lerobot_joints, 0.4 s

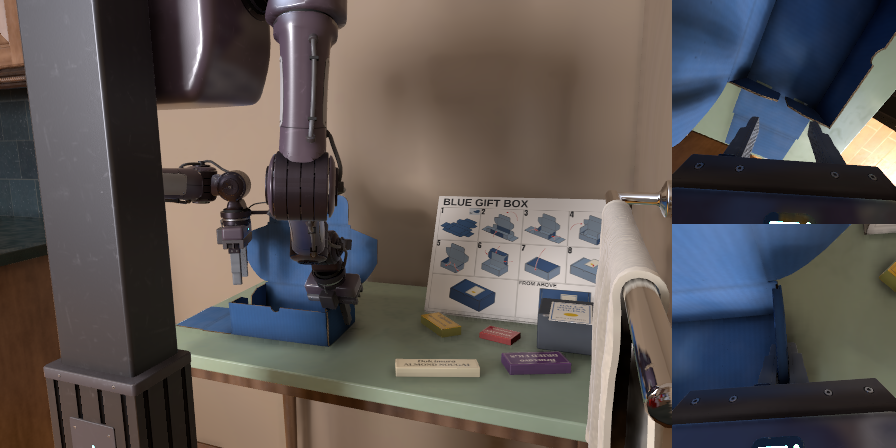R joints -14 3 -24 81 18 -38 7, 416 -112 811, 49 1 -87, 3 -100 0, 9. L joints -2 4 -8 89 -62 -85 2, 386 131 897, -1 -2 -100, -92 -39 2, 62. Torso joints 946. Base. Camera -649 -576 1226, 90 40 -17, 40 -92 -3
{"right_j1.pos": -13.7, "right_j2.pos": 2.7, "right_j3.pos": -24.0, "right_j4.pos": 80.9, "right_j5.pos": 17.6, "right_j6.pos": -38.4, "right_j7.pos": 7.1, "right_grip.pos": 8, "left_j1.pos": -1.5, "left_j2.pos": 3.8, "left_j3.pos": -7.8, "left_j4.pos": 89.0, "left_j5.pos": -61.7, "left_j6.pos": -84.6, "left_j7.pos": 2.2, "left_grip.pos": 57, "t1.pos": 945.5, "forward.pos": 0.0, "left.pos": 0.0, "turn_left.pos": 0.0}

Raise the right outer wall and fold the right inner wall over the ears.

{"right_j1.pos": -11.3, "right_j2.pos": 1.5, "right_j3.pos": -23.0, "right_j4.pos": 74.2, "right_j5.pos": 15.5, "right_j6.pos": -35.7, "right_j7.pos": 8.5, "right_grip.pos": 6, "left_j1.pos": -6.2, "left_j2.pos": 0.1, "left_j3.pos": 1.5, "left_j4.pos": 92.8, "left_j5.pos": -49.4, "left_j6.pos": -86.2, "left_j7.pos": 15.9, "left_grip.pos": 57, "t1.pos": 944.1, "forward.pos": 0.1, "left.pos": 0.3, "turn_left.pos": 0.0}
